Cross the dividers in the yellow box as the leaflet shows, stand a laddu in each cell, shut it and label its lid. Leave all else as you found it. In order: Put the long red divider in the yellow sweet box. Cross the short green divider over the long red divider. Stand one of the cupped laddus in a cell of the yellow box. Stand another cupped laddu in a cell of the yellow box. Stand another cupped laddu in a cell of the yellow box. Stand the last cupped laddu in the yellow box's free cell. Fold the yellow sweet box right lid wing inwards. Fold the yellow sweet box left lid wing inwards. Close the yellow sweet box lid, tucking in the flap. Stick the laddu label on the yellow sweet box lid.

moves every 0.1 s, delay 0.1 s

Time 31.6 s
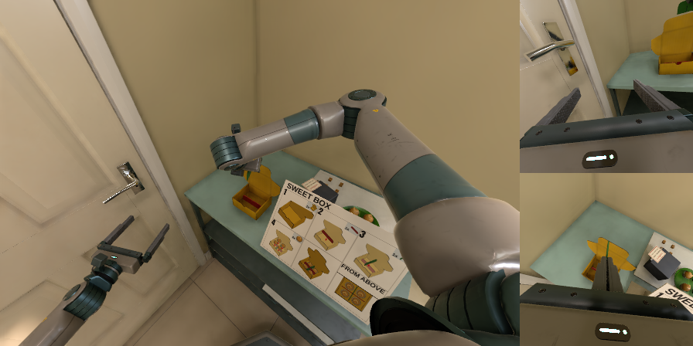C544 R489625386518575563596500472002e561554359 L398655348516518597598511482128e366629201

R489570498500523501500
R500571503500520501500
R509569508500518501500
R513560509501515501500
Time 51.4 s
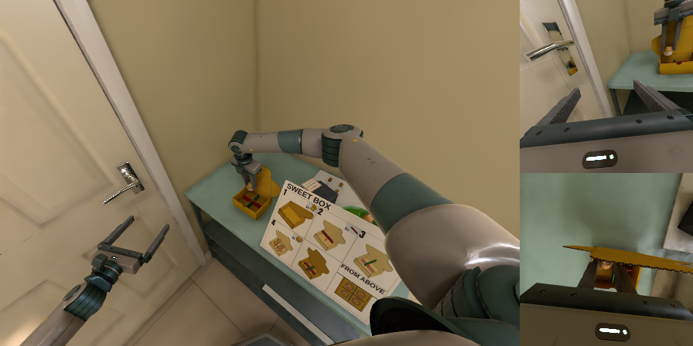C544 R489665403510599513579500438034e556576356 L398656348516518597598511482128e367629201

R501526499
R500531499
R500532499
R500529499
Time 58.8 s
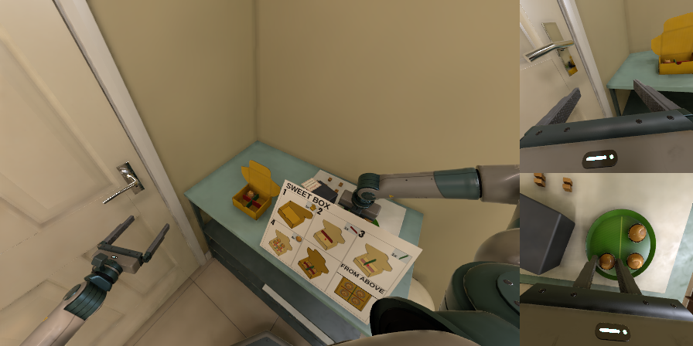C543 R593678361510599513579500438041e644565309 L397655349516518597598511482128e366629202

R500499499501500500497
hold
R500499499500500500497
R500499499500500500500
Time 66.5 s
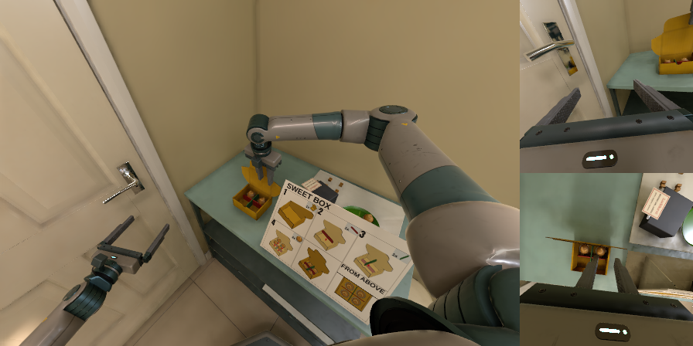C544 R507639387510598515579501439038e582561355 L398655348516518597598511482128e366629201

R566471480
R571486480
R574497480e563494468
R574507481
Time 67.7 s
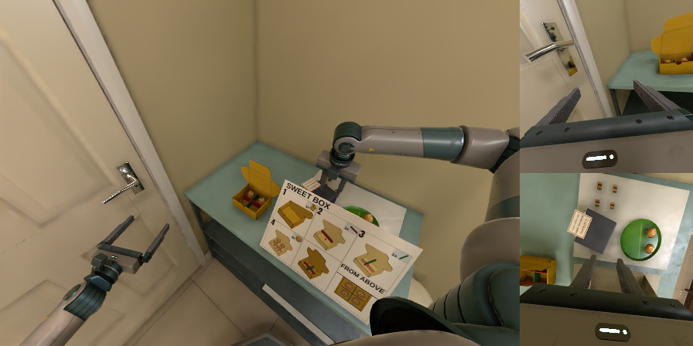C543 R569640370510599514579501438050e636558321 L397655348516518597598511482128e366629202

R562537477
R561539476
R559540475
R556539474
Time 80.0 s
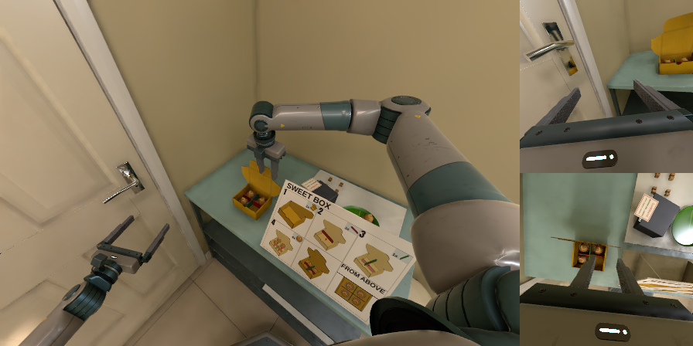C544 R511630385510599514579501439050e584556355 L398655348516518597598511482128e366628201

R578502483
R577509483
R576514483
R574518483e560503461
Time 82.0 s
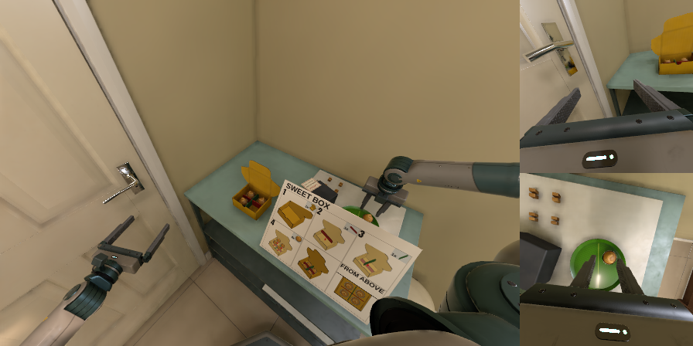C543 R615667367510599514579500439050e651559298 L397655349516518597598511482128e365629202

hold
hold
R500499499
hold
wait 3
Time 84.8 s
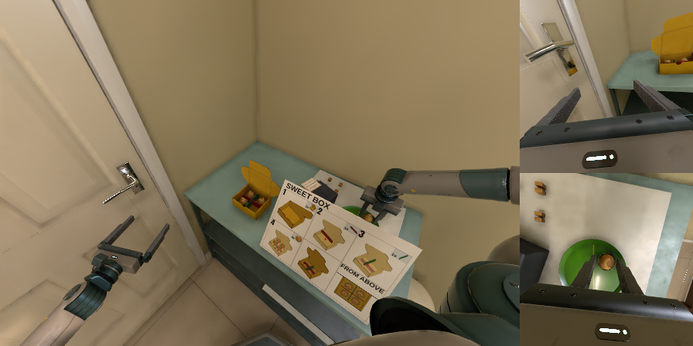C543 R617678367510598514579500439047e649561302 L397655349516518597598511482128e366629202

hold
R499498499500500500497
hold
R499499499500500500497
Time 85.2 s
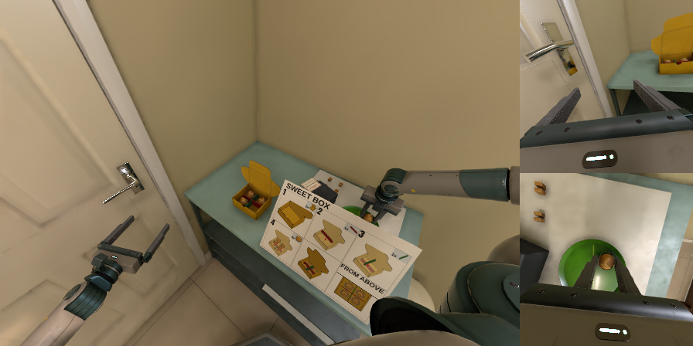C543 R617678367510598514579500439041e649561302 L397655349516518597598511482128e366629202

hold
R500499499500500500497
hold
R500499499500500500497
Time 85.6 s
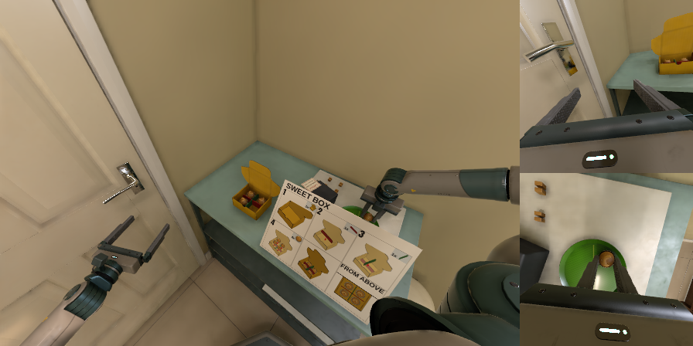C543 R617678367510599514579500439036e649561302 L397655349516518597598511482128e366629202

hold
hold
hold
R500490500
R498480500
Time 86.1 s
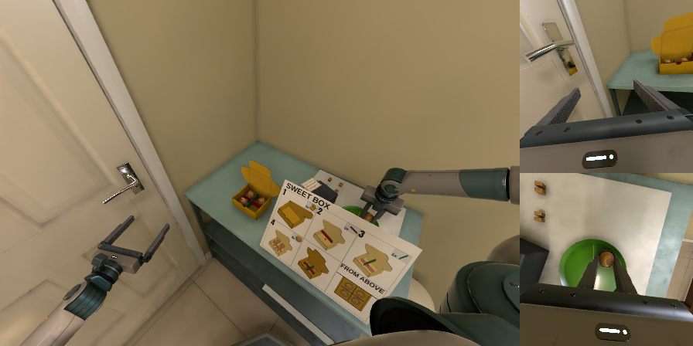C543 R617678367510599514579500439034e649561302 L397655349516518597598511482128e366629202

R492468504
R484460507
R471452513
R461447517
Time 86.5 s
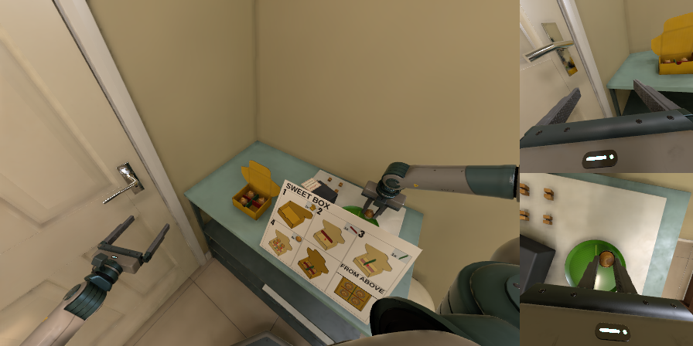C543 R615671368510599514579500439034e650559300 L397655349516518597598511482128e366629202

R452445519
R447446518
R442448516
R439451514
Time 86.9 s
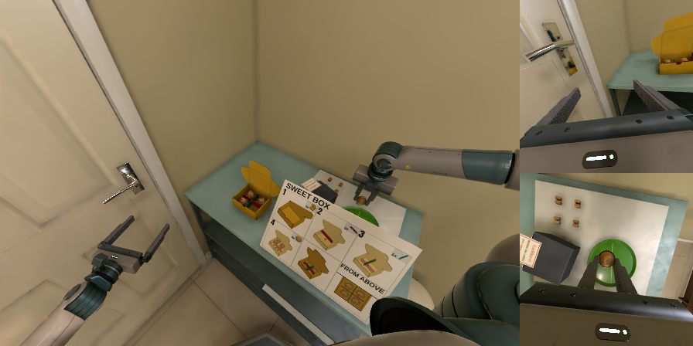C543 R602655374510599514579500439034e647558304 L397655349516518597598511482128e366629202

R437455512
R434458512e469493543
R431462510
R429465509
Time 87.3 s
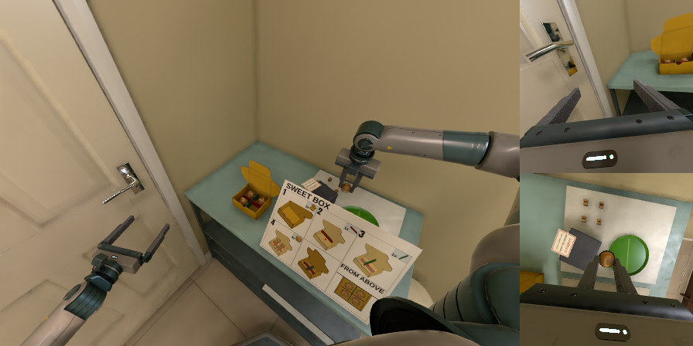C543 R583641378510599514579500439034e640557316 L397655349516518597598511482128e366629202

R427471507
R425475506
R424482504e447496546
R422488503e442497545
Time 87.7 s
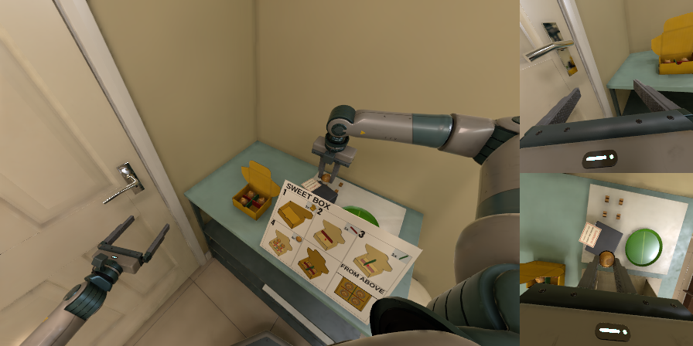C544 R561632381511599513579500439034e627556330 L397655348516518597598511482128e366629202

R422496502e438498543
R422503501
R423513500
R426521499
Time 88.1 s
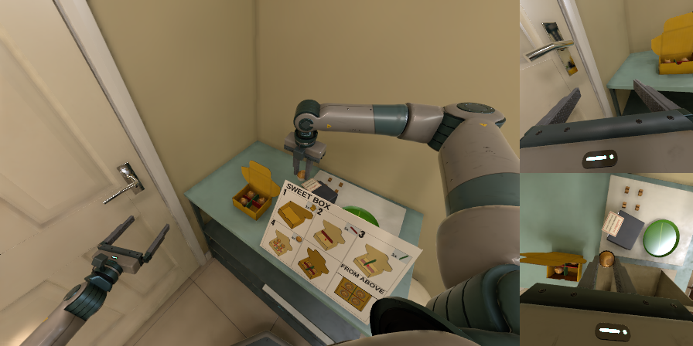C544 R537629383511599513579500439034e609555344 L398655348516518597598511482128e366629201

R430531498
R434539497
R440548497e440528516
R446554497e445531511
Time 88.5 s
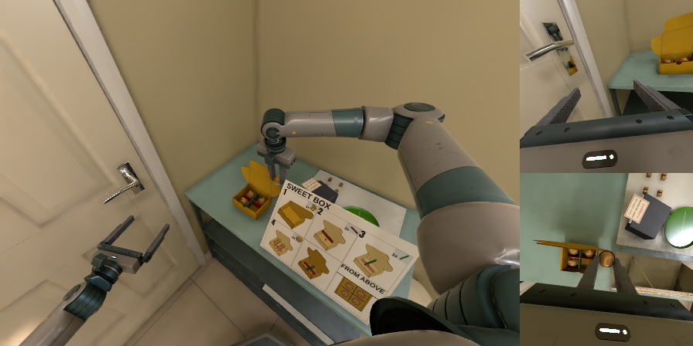C544 R515638383511599513579499439034e589560353 L398655348516518597598511482128e366629201

R454558497e452534506
R462558497e459535502
R472550497e467530500
R481538497
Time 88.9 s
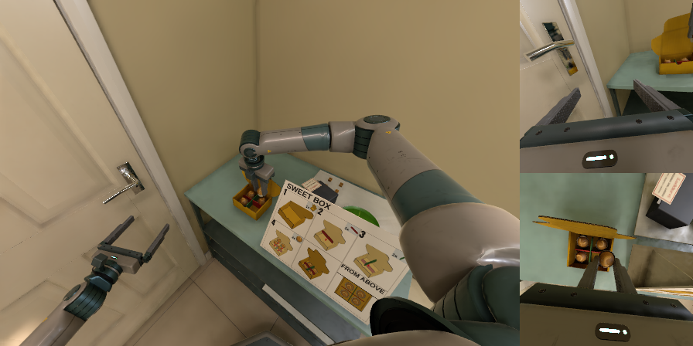C544 R499655382511599513579499439034e573570356 L398655348516518597598511482128e367629201

R490523498
R495512499501500501500
hold
hold
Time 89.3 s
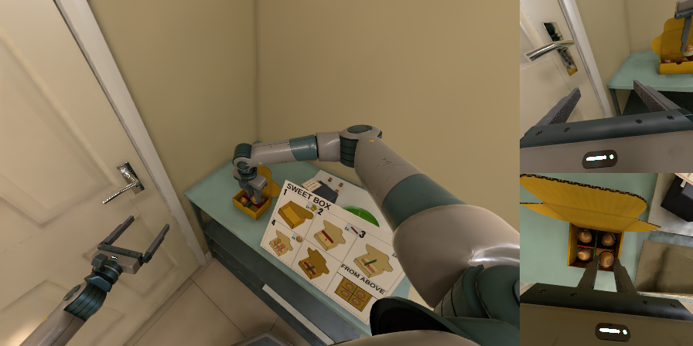C544 R494665382511599513579499439034e567576355 L398655348516518597598511482128e367629201

hold
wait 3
R502499499
R503499499
hold
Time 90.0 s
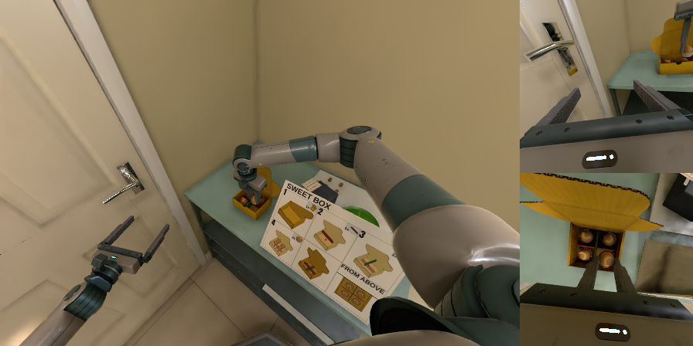C544 R494666382510599514579500439034e567576355 L398655348516518597598511482128e366629201

hold
hold
hold
R500506499
R500515498
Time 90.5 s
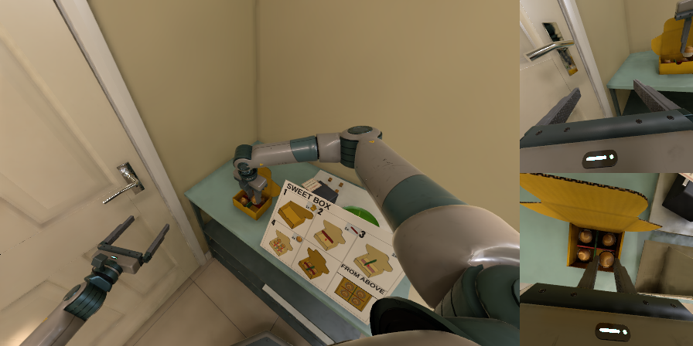C544 R494666382510599514579500439034e568576355 L398655348516518597598511482128e366629201

R500525498
R501531498
R501532498
R502529499
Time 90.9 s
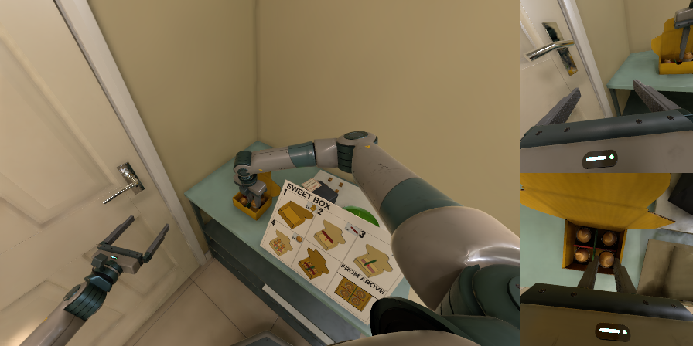C544 R494673381510599514579500439034e566580355 L398655348516518597598511482128e366629201

R502524499
R501518500
R501512499
R501506499500500500504
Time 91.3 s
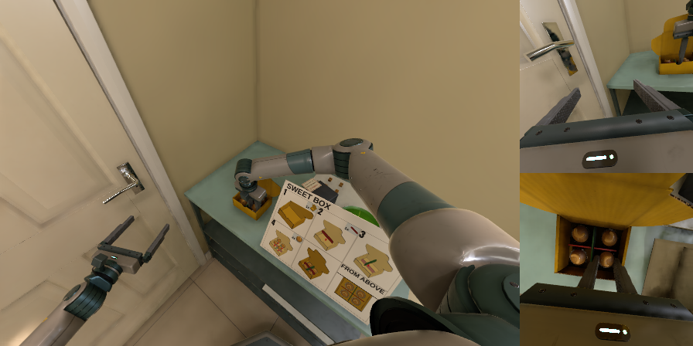C544 R494681381510599514579500439034e565585353 L398655348516518597598511482128e366629201

hold
hold
hold
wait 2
R501490499 L505494504498499498460
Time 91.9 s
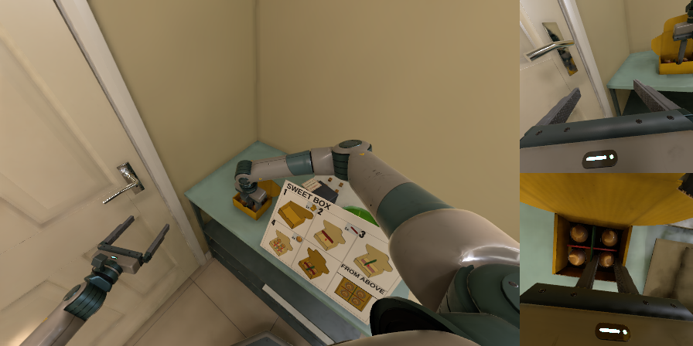C544 R494682381510599513579500439038e565586353 L398655348516518597598511482128e366629201

R501481499 L509487509495498496460
R501469499 L516477518490496493460
R501461499500499500500e505477506 L521469525485495490460
R500453499500496501500 L526464529481494487460
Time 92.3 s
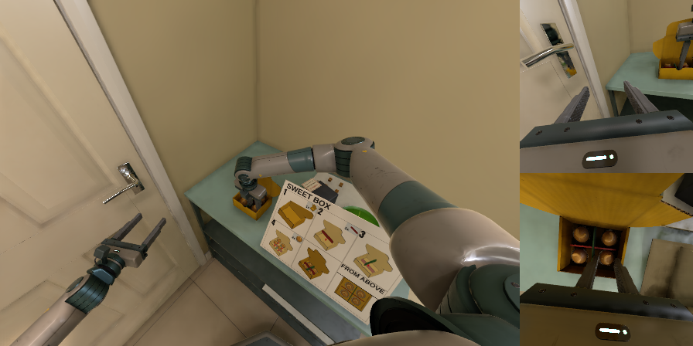C544 R494676381510599514579500439038e566583354 L401651352515523596599505484069e363626206

R499445499501491502500 L529461531479494486472
R496442498500485503500 L531460531478494485500e487470576
R494441497501480503500 L532458531478494485500
R492441496500477503500 L533458531478494485500
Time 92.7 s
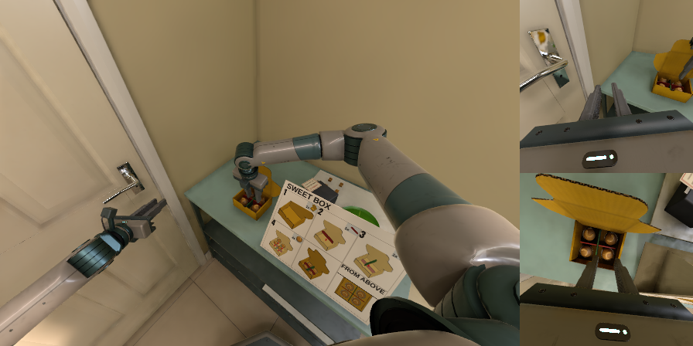C544 R493660381507599515585503447038e570574355 L409640362512540591599487492026e355616226

R491443495501475504476 L534457531478494485500
R490443495500475504500 L534456532478494485500
R489444495501474504500e511470501 L534456532478493485500
R488443494500474504500e508469501 L534455531478493486500
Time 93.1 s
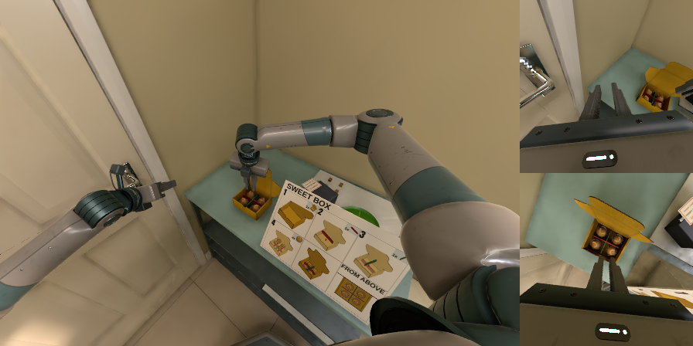C544 R490642380498599517596506471014e574565356 L418627372515558580595470504026e357609250

R487443494501474504500e509471500 L534455530478493486500
R487443494500475504500e507472500 L533456529479494486500
R487444493501475504500e505474499 L532458528481494486500e523475549
R487445494500476504500e504475499 L526465523484495488500e530472552
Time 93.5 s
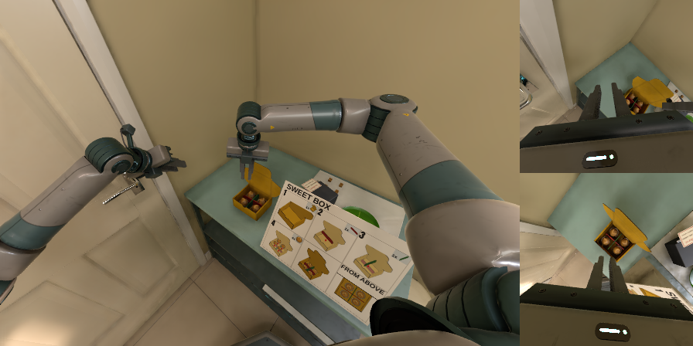C544 R486626378490598516599511498014e577556356 L428614382519573566589459519026e365599273

R488449494501477504500 L520472517488496492500e525478539
R490457495500481504500 L512482509492497495500
R493468495500485503500 L506490504
R495480496
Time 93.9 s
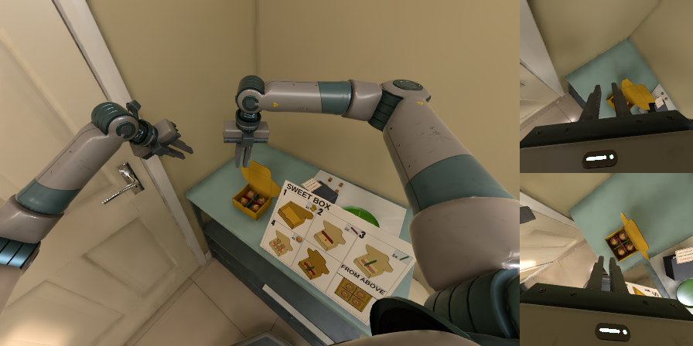C544 R483610377482597513596515522014e578548355 L434606387524579557584454528026e373591287

hold
hold
R500498499
hold
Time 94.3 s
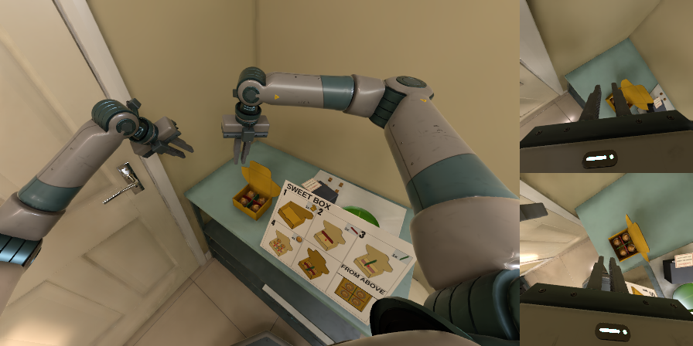C544 R482607376480597512595516527014e579546355 L435605388524579557584453529026e374590288

hold
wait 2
R499499498 L500498497
hold
hold
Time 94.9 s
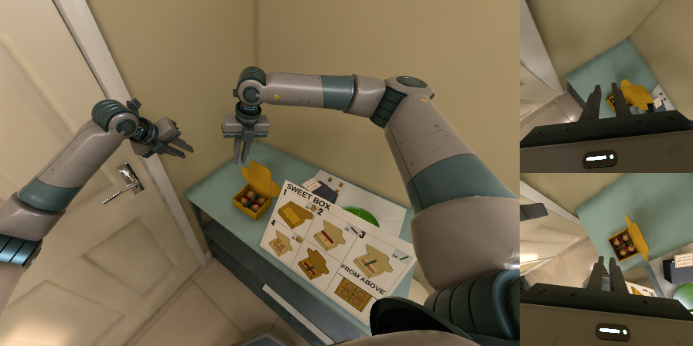C544 R482607376480597512595516527014e579546355 L435605388524579557584453529026e374590288

hold
hold
hold
B502502493
B505504481
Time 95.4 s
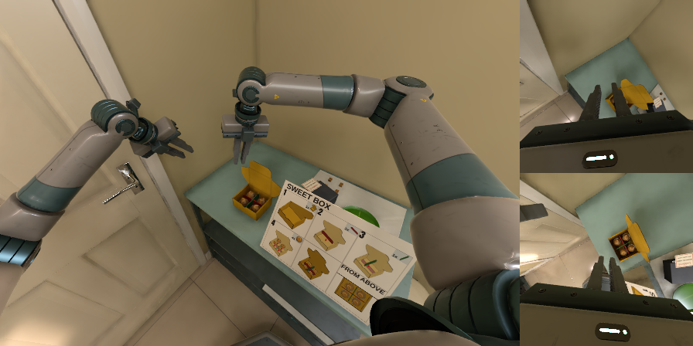C544 R482607376480597512595516527014e579546355 L435605387524579557584453529026e373590288

B509506466
B512508453
B515510442
B517511433
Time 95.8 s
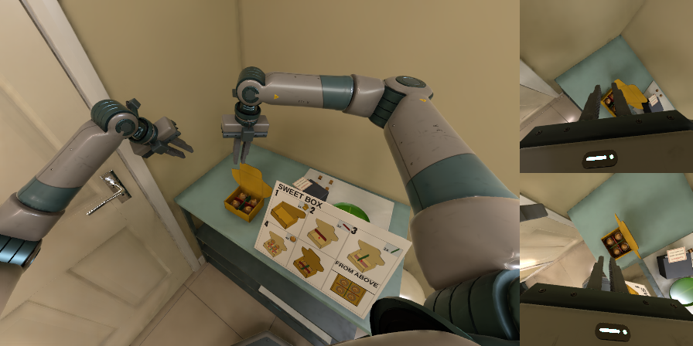C544 R481607377480597512595516527014e579546356 L435605388524579557584453529026e374590288

B519512427
B520513424
B520513424
B519512426
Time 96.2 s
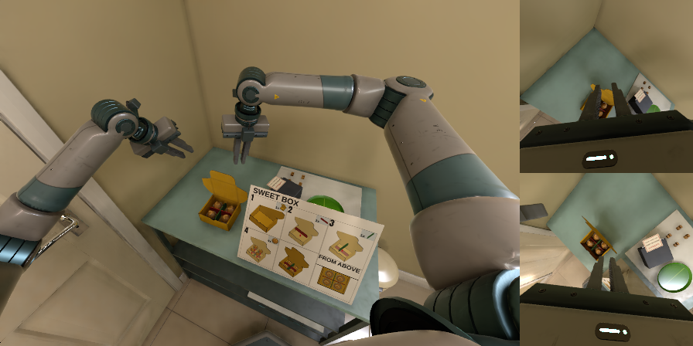C544 R482607376480597512595516527014e579546355 L435605387524579557584453529026e373590288

B518511432
B515510440
B512508451
B509506464
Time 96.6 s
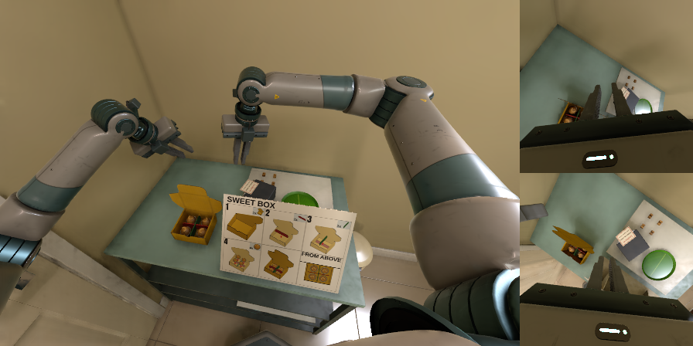C544 R482607376480597512595516527014e579546355 L435605387524579557584454529026e373590287

B506504478
hold
hold
hold
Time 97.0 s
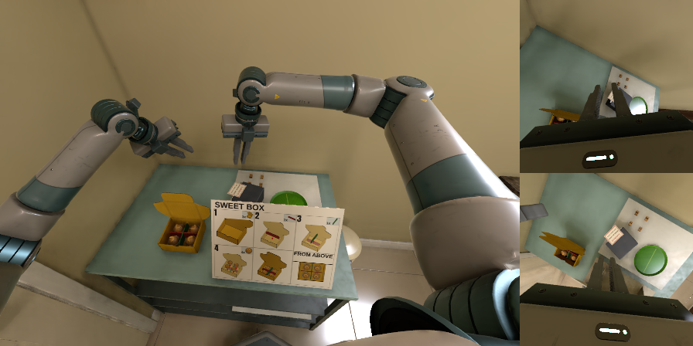C544 R482607376480597512595516527014e579546355 L435605387524579557584454529026e373590287

hold
hold
R497503499500497500500 L496501501498498499500
R493507497501493499500 L492503502495496497500
